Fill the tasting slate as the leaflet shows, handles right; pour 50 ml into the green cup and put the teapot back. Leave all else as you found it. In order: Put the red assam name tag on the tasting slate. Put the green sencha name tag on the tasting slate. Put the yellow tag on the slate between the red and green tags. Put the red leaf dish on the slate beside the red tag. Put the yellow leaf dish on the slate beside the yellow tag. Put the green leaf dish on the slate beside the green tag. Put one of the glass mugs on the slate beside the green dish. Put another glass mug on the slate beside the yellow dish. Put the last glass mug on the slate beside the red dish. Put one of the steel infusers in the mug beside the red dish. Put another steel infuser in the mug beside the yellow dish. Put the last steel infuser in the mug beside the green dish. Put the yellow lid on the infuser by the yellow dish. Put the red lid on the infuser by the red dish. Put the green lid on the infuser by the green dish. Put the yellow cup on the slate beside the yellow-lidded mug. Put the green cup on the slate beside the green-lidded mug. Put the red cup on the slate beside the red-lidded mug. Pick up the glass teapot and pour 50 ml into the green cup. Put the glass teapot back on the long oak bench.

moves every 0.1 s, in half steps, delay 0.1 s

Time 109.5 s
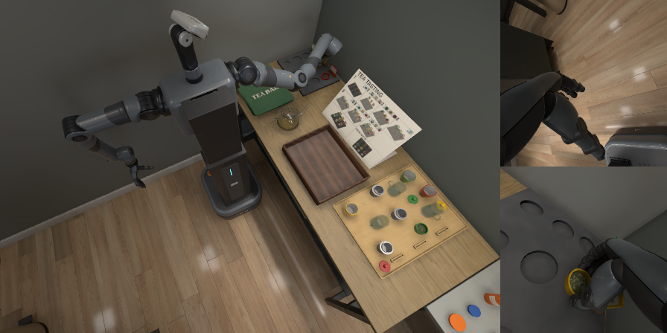C565 R585777563502600502466499594044t516512623i526574625m506573625r486543556e540725471 L319829384552585509552460576096t517513622i529394623m506393625r482393621e309693380

R500500500500498500500t500499500i500499500m500499500
Ri500501500m500501500
R500500500500500500500t500499500i500502500m500502500
Rt500499500i500503500m500503500
R500496500t500498500i500503500m500503500
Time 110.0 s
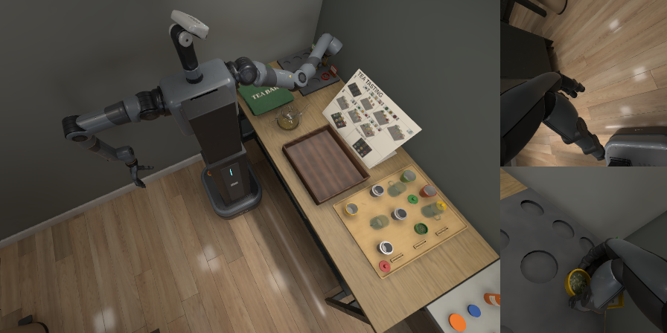C565 R585777563502600502465499594049t516510623i526576625m506575625r486543556e540725471 L319829384552585509552460576096t517513622i529394623m506393625r482393621e309693380

R500482500t501493500i501510500m500511500r500499504
R499462499i501511500m500512500r500499505
R489442489500504500500t500497500r500499505
R476432476500506500500t500501500r500499505
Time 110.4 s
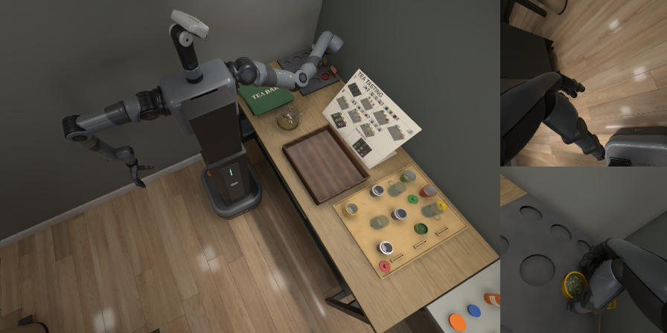C565 R584770562502600502466499594067t517504623i527587625m506587625r487542561e541724468 L319829384552585509552460576096t517513622i529394623m506393625r482393621e309693380

R456444454500510500500t500502500r500499505e507508412
R438458434500514500500r500499504
R428470422500514500500
R424474420501514501500
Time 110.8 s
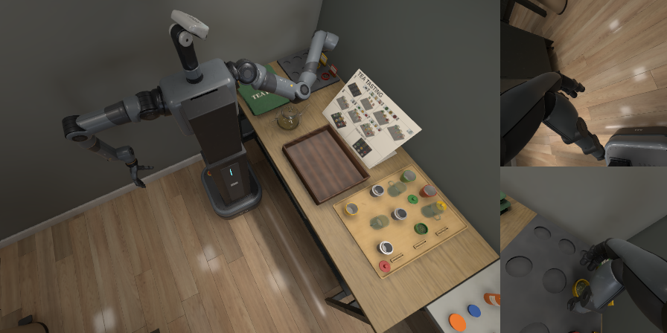C565 R572760549503600502474499597066t517506623i527588625m506588625r487540566e541727447 L319829384552585509552460576096t517513622i529394623m506393625r482393621e309693380

R424478420500516503500
R424480423499516501500
R430482429499514501500
R438484437499512501500
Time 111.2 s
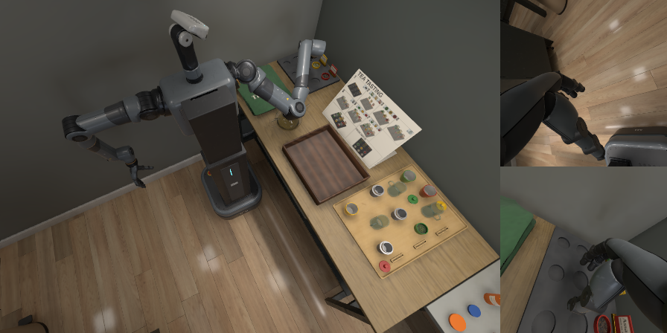C565 R556756533503600502486498599066t517506623i527588625m506588625r487540566e533731426 L319829384552585509552460576096t517513622i529394623m506393625r482393621e309693380

R456488454499510501500
R470494471e474512475
R486498486499502501500e483514492
R496500496
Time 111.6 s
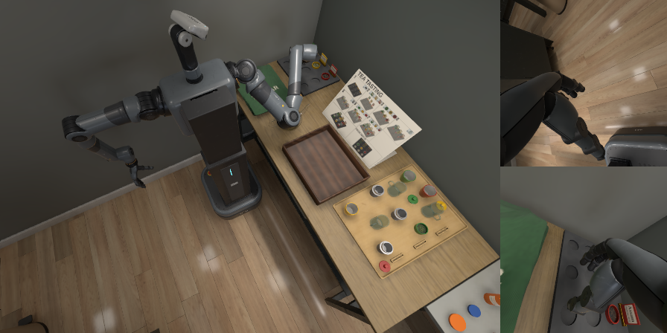C565 R549754525503600502491499600066t517506623i527588625m506588625r487540566e527733419 L319829384552585509552460576096t517513622i529394623m506393625r482393621e309693380

R500502500499500501500
hold
hold
B495500497
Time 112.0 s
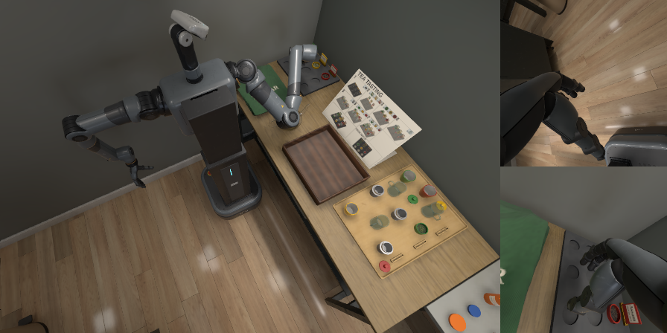C565 R549754525502600501491499600066t517506623i527588625m506588625r487540566e527733419 L319829384552585509552460576096t517513622i529394623m506393625r482393621e309693380

B486500492
B475500484
B466501476
R505498491 B457501470
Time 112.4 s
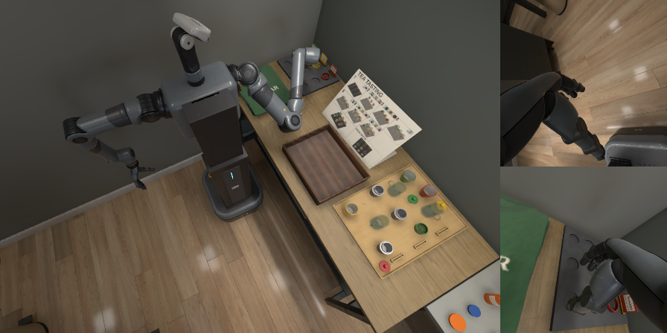C565 R556754513502600501494499600066t517506623i527588625m506588625r487540566e532733408 L322829380553585507554460574096t517513622i529394623m506393625r482393621e312693376

B449502467
L500500500 B443502465
B438503461
B434503460
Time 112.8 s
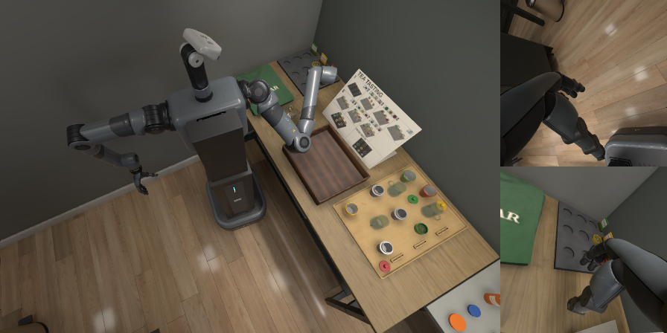C565 R576754478502600501504499600066t517506623i527588625m506588625r487540566e540733376 L329829370553585501562460568096t517513622i529394623m506393625r482393621e318693367

B431503459
B430503460
B431503460
B434503461
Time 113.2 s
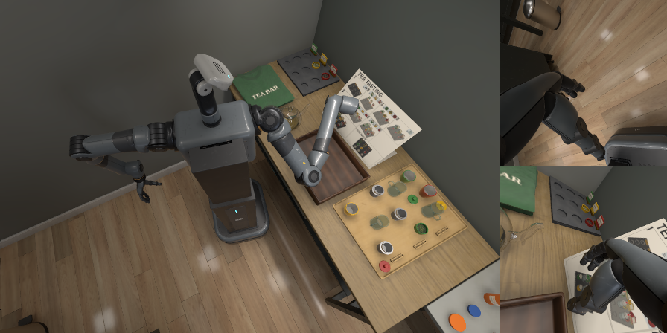C565 R594754432502600501517499599066t517506623i527588625m506588625r487540566e546733336 L336829356553585495570460560096t517513622i529394623m506393625r482393621e325693355

B438503464
B444502468
B451502473
B459501478
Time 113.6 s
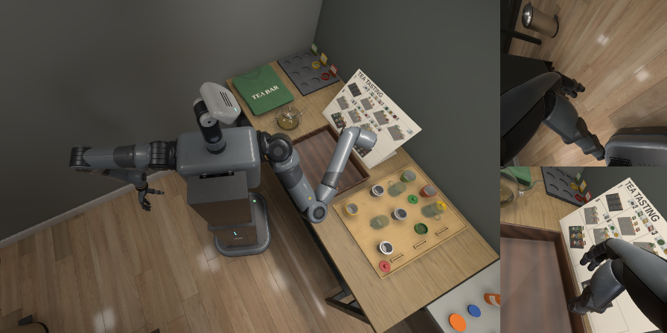C565 R605754393502600501527499596066t517506623i527588625m506588625r487540566e547733302 L340829343552585490575460552096t517513622i529394623m506393625r482393621e329693344

B467501482
R498500506 L499500502 B477501488
B487501492
hold
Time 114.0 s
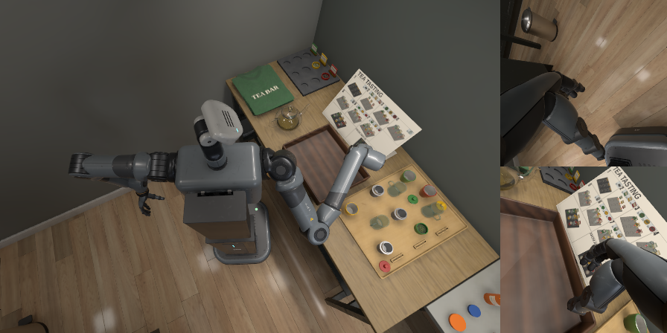C565 R608754376502600501531499595066t517506623i527588625m506588625r487540566e546733288 L341829337551585488577460549096t517513622i529394623m506393625r482393621e330693339

hold
hold
hold
hold
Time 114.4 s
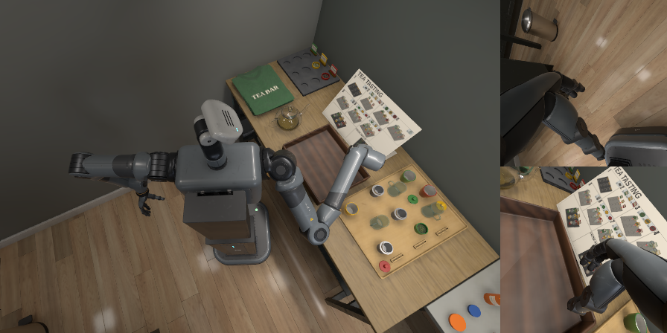C565 R608754377503600500530499595066t517506623i527588625m506588625r487540566e546733288 L341829338551585488577460549096t517513622i529394623m506393625r482393621e330693338

hold
hold
hold
R511500489500506500500 B500500500
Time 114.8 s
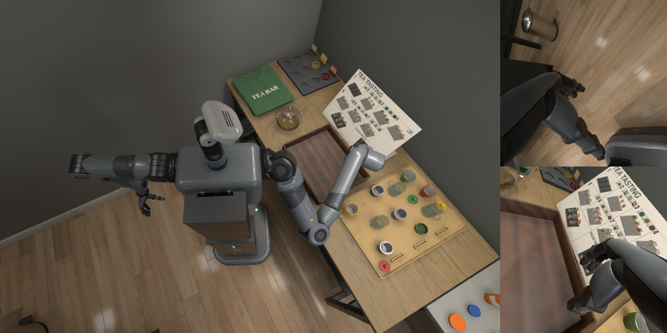C565 R608754377503600500531499595066t517506623i527588625m506588625r487540566e546733288 L341829338551585488577460549096t517513622i529394623m506393625r482393621e330693339

R525500473500512500500
R540502457500520500500
R551504447500526500500
R561504436500532500500
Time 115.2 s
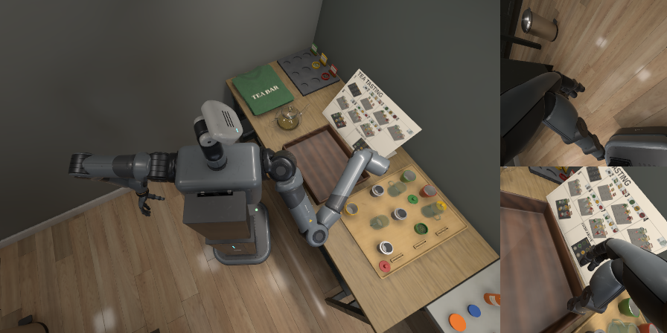C565 R616754369502600500543499590066t517506623i527588625m506588625r487540566e545733287 L341829338551585488577460549096t517513622i529394623m506393625r482393621e330693338

R568504430500536500500
R571502427500538500500
R571502427500536500500
R571504427501536498500
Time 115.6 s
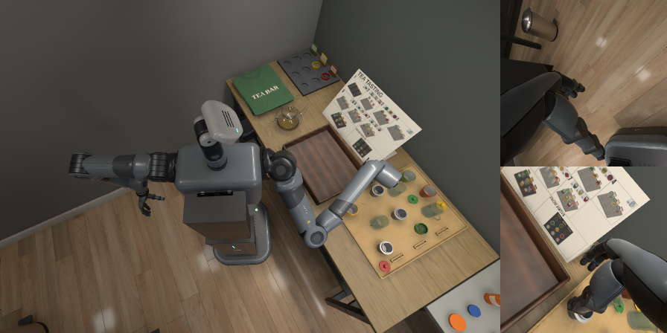C565 R631755354501600500566499575066t517506623i527588625m506588625r487540566e544732286 L341829338551585488577460549096t517513622i529394623m506393625r482393621e330693338

R571504427499536497500
R571504427498536499500
R571502427500536500500
R570502428501536498500
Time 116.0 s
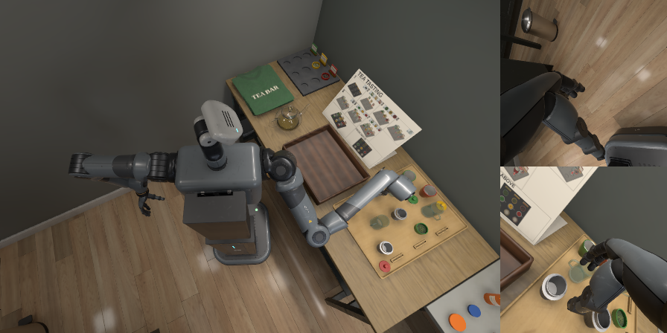C565 R646756338500600500583500555066t517506623i527588625m506588625r487540566e548731287 L341829338552585488577460549096t517513622i529394623m506393625r482393621e330693338

R570502428499538497500
R572504429498538499500
R573504427498536499500
R571502427499536497500
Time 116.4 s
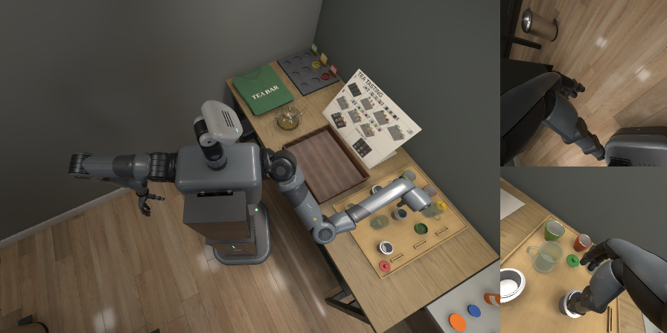C565 R662757322500600500595500530066t517506623i527588625m506588625r487540566e554728290 L341829338552585488577460549096t517513622i529394623m506393625r482393621e330693338

R570502429499536497500
R570504430498536499500
R566508435498534499500
R552522449499526497500
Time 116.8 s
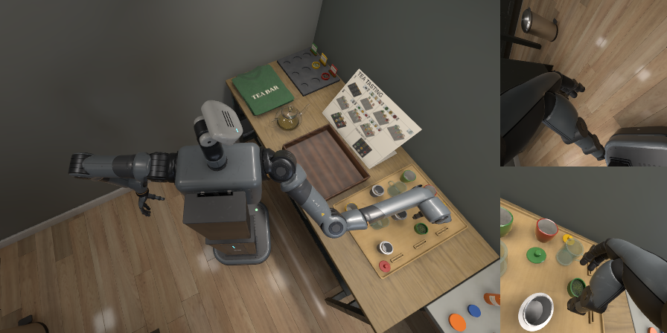C565 R676758307499600500600501505066t517506623i527588625m506588625r487540566e564723296 L341829338552585488577460549096t517513622i529394623m506393625r482393621e330693338

R534536466499518497500
R518540481
R507534494
R500520500
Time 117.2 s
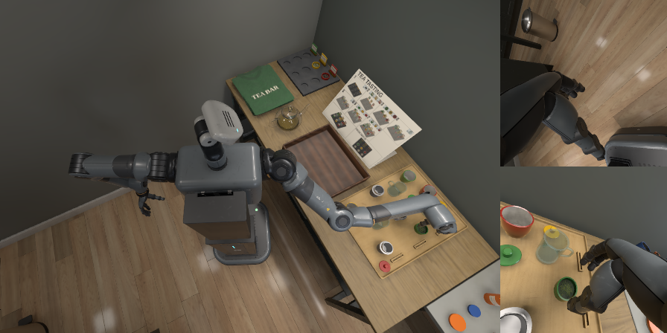C565 R681766302500600500600500496066t517506623i527588625m506588625r487540566e567723300 L341829338551585488577460549096t517513622i529394623m506393625r482393621e330693338

hold
hold
R500498500500502500500
hold
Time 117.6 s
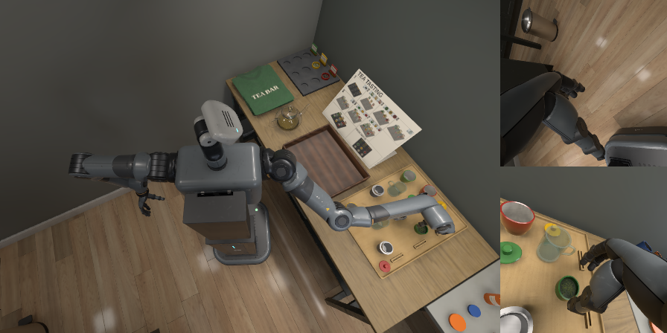C565 R681766302500600500600500496066t517506623i527588625m506588625r487540566e567723300 L341829338551585488577460549096t517513622i529394623m506393625r482393621e330693338

R501500503
R501502503
R502516501
R503532499
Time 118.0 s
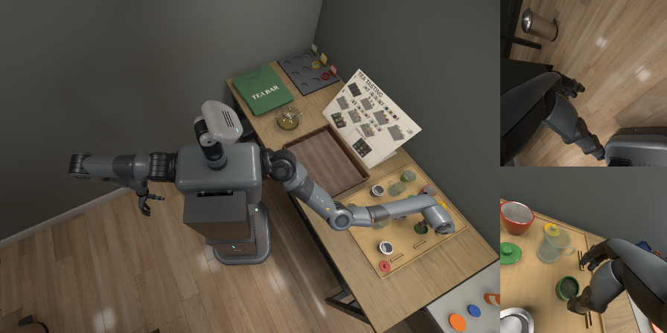C565 R682768303500600500600500496066t517506623i527588625m506588625r487540566e567724301 L341829338551585488577460549096t517513622i529394623m506393625r482393621e330693338

R501544498
R502548501
R500544500
R500532500
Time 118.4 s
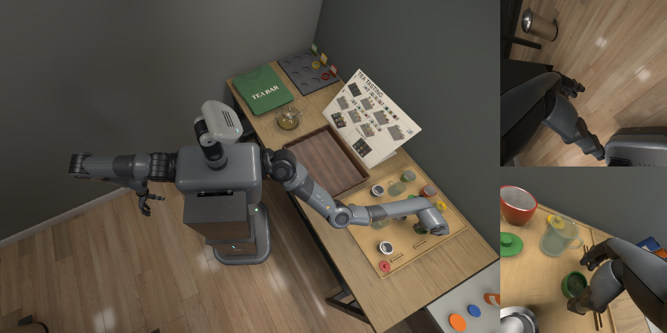C565 R682777303500600500600500496066t517506623i527588625m506588625r487540566e568726303 L341829338551585488577460549096t517513622i529394623m506393625r482393621e330693338

R498518499
hold
R500500500
hold
Rt500503500i500499499m500497499
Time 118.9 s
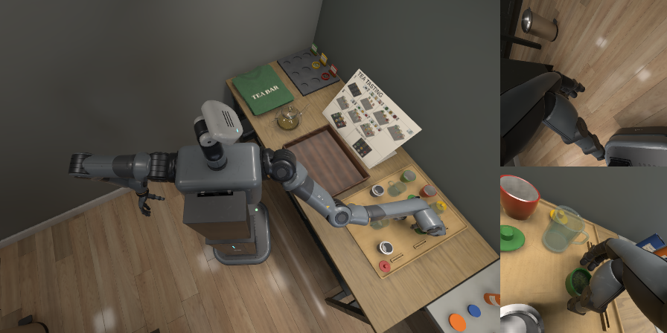C565 R682780302500600500600500496066t517506623i527588625m506588625r487540566e568727304 L341829338551585488577460549096t517513622i529394623m506393625r482393621e330693338

Rt500506500i500496499m500495499
Ri500495500m500495500
Rt500505500i499494500m500495500
Rt500504500i499494500m500495500
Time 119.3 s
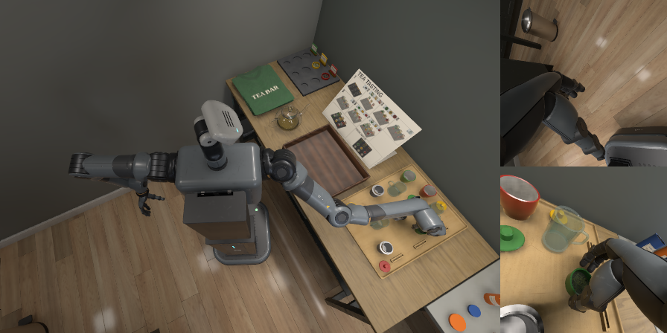C565 R682779302500600500600500496054t517511623i527582624m506582625r487540566e568727304 L341829338551585488577460549096t517513622i529394623m506393625r482393621e330693338

Rt500504500i500495500m500495500
Rt500504500i500495500m500495500
Rt500499500i500495500m500495500
Rm500501500
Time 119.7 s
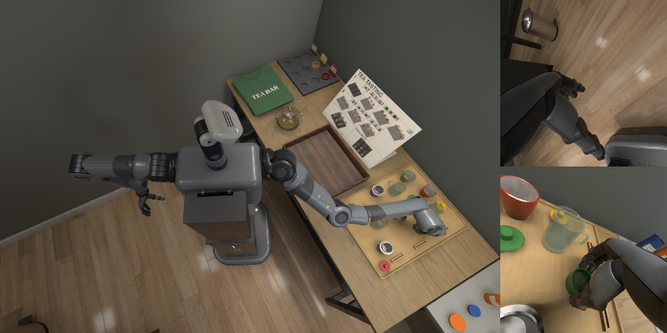C565 R682779302500600500600500496047t517513624i526576624m506577625r487540566e568727304 L341829338551585488577460549096t517513622i529394623m506393625r482393621e330693338

Rt500506499i500499500m500499499
Rt501514499i500498500m500496499r500500497
Rt501519497i500495499m500492498
Rt501516498i500493499r500500497
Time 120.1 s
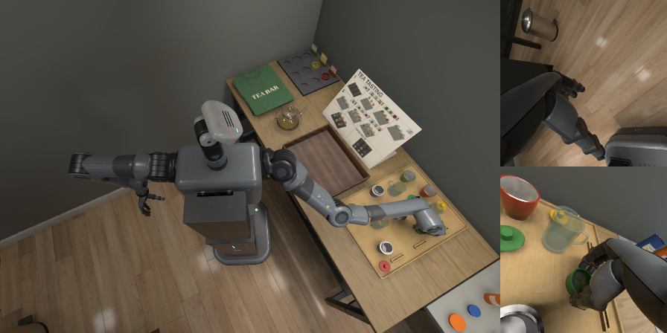C565 R682779302500600500600500496045t517516623i526577625m506577624r487540564e568727304 L341829338551585488577460549096t517513622i529394623m506393625r482393621e330693338

Rt501516498i499491499m500490498r500500497
Rr500500497
Rr500500497
hold
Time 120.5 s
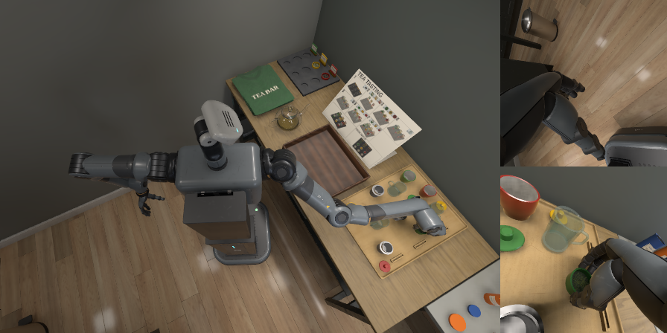C565 R682779302500600500600500496044t517515623i526576625m506576624r487540560e568727304 L341829338551585488577460549096t517513622i529394623m506393625r482393621e330693338

R500498500r500501497
R500484500
R499466502500498500500
R491446507500496500500r500501499
R480432518500492500500
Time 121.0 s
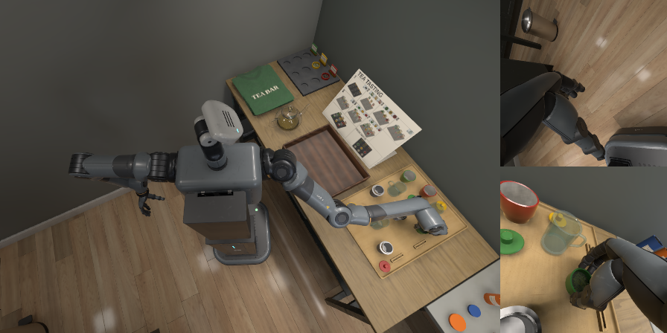C565 R682775303500600500600500497044t517515624i526575625m506576624r487541558e567725301 L341829338551585488577460549096t517513622i529394623m506393625r482393621e330693338

R463432535500486500500
R448440551500478500500
R438448560501474503500
R434452565501472503500
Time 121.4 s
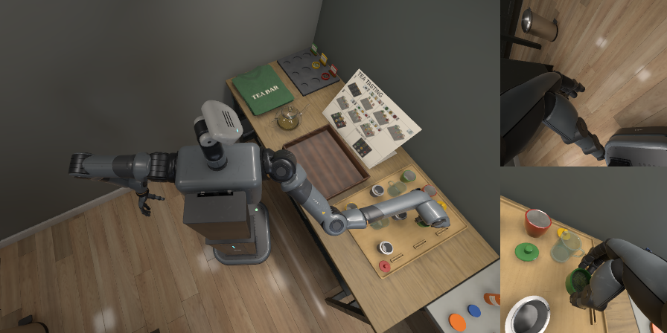C565 R673761311501600499600499509044t517515624i526575625m506576624r487542557e559727294 L341829338551585488577460549096t517513622i529394623m506393625r482393621e330693338

R431454568501472503500
R431454568501472503500
R431454568501472503500
R432456566501472503500e480494479
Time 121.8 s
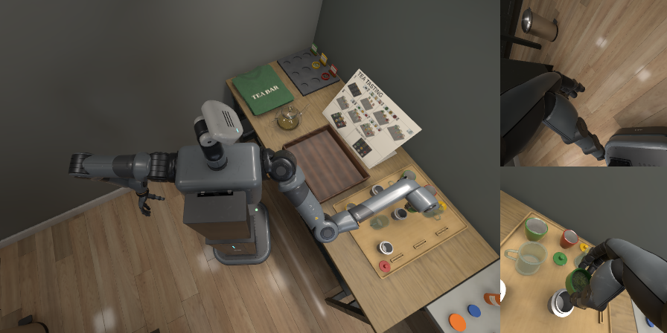C565 R658751325501600499596499529044t517515624i526575625m506576624r487542557e552729289 L341829338551585488577460549096t517513622i529394623m506393625r482393621e330693338

R431456568501472503500e485508494
R433456568501472503500e492520510
R433456568501470503500e496516509
R433454568501470503500
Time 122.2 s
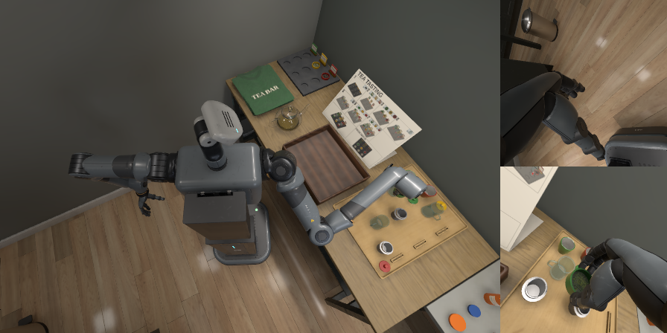C565 R643741339501600499588499548044t517515624i526575625m506576624r487542557e550731288 L341829338551585488577460549096t517513622i529394623m506393625r482393621e330693338

R431454568501472503500
R434454565501472503500
R441460559501474503500
R448466551499478502500
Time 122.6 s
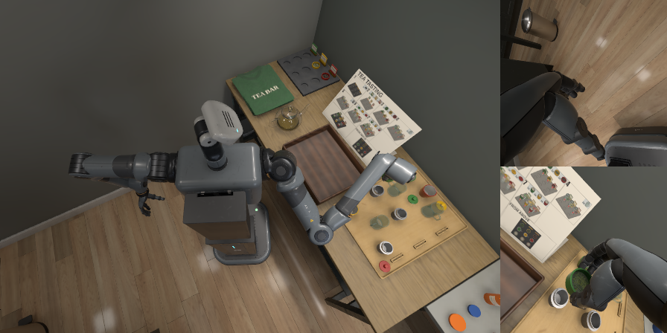C565 R629731352501600499576499565044t517515624i526575625m506576624r487542557e551730289 L341829338551585488577460549096t517513622i529394623m506393625r482393621e330693338

R462474539500484500500
R475484527502490501500
R489492513
R496496505
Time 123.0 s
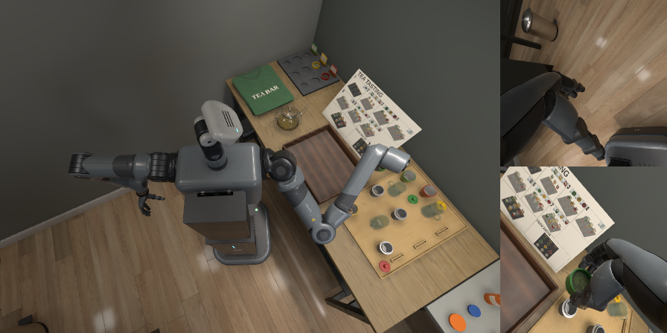C565 R621727360501600500569499572044t517515624i526575625m506576624r487542557e552729289 L341829338551585488577460549096t517513622i529394623m506393625r482393621e330693338

hold
hold
hold
B505500502
B513500506
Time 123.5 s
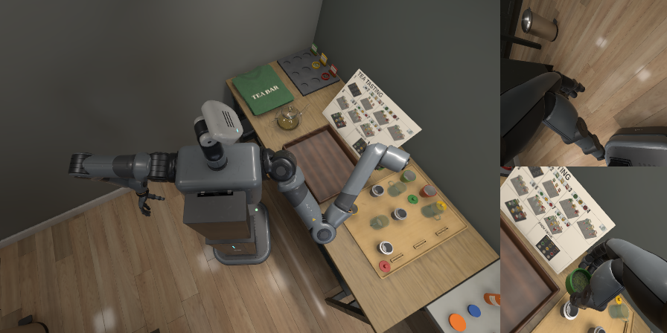C565 R621726360501600500569499572044t517515624i526575625m506576624r487542557e552729290 L341829338551585488577460549096t517513622i529394623m506393625r482393621e330693339

B522500511
B531500516
B539501520
B547501523
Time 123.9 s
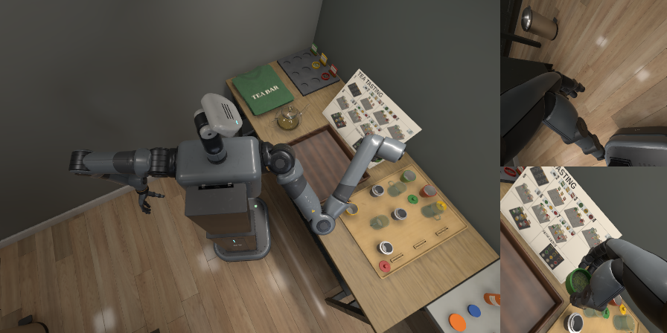C565 R619726376501600500566499575044t517515624i526575625m506576624r487542557e553729307 L340829344552585490576460552096t517513622i529394623m506393625r482393621e329693346

B553501525
B559501527
R500500504 L500500500 B564502531
B567502534
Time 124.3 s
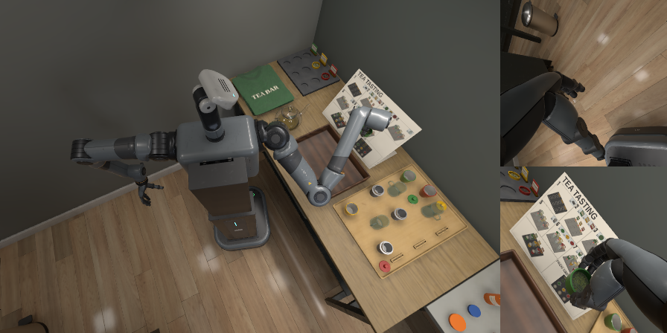C565 R612726412501600500560499580044t517515624i526575625m506576624r487542557e551729339 L336829358552585494571460558096t517513622i529394623m506393625r482393621e325693359

B569502534
R497498501 B571502533
R498498499500498500500 B571502534
B569502533
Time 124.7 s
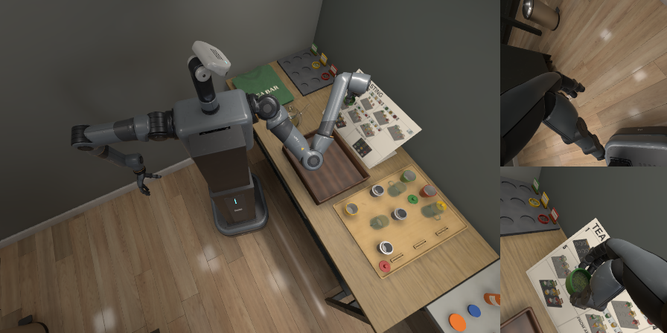C565 R599726457501600500552499586044t517515624i526575625m506576624r487542557e546729379 L330829375553585499565460565096t517513622i529394623m506393625r482393621e318692376

B566502532
B562502530
B557502528
B551502524
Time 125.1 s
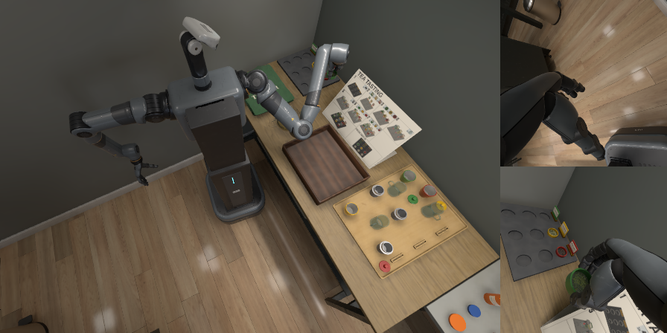C565 R582726498501600500542500591044t517515624i526575625m506576624r487542557e538729413 L323829390553585504558460571096t517513622i529394623m506393625r482393621e311692389

B544501520
B536501515
R502500494 L500500500 B528501512
B519501509
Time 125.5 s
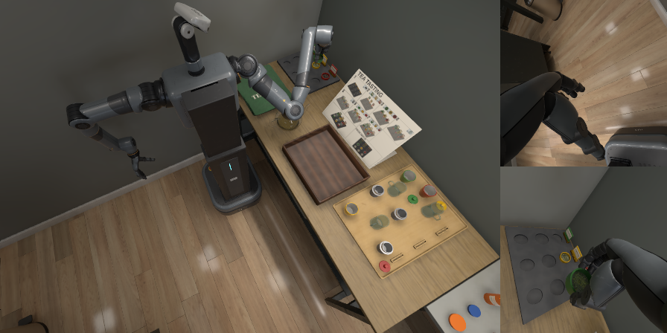C565 R570726523501600500537500593044t517515624i526575625m506576624r487542557e531729434 L317829400553585507554460574096t517513622i529394623m506393625r482393621e306693397

B509501504
hold
hold
hold
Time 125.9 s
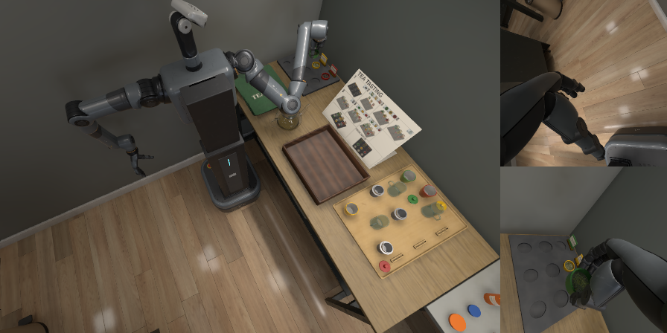C565 R568726527501600500536500593044t517515624i526575625m506576624r487542557e530729436 L316829402552585508553460575096t517513622i529394623m506393625r482393621e306693399

hold
Rt502517498m500492499r500501499
hold
hold
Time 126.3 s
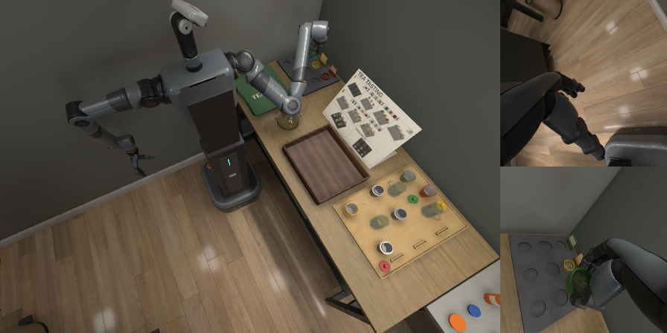C565 R567726527501600500536500593044t517515624i526576625m506577625r486543557e530729436 L316829402552585508553460575096t517513622i529394623m506393625r482393621e306693398

hold
hold
R500502503 B500500500
R506508514500494500500
